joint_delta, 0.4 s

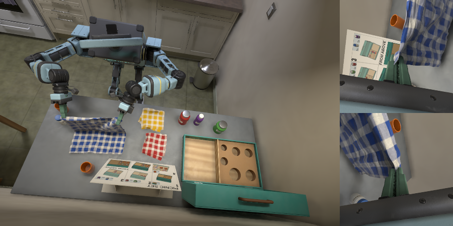R joints 137 36 -70 96 -120 80 -35, 689 -163 236, 77 13 -62, 63 -1 78, 3. L joints 145 37 -83 95 -108 63 -36, 690 123 235, 74 -31 -60, -62 2 -78, 2. Torso joints 226. Base. Camera 1021 317 1111, -44 9 -90, -8 99 13

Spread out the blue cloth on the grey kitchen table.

R475530488595508547570503 L489523485597482555587498 T501 B500500500
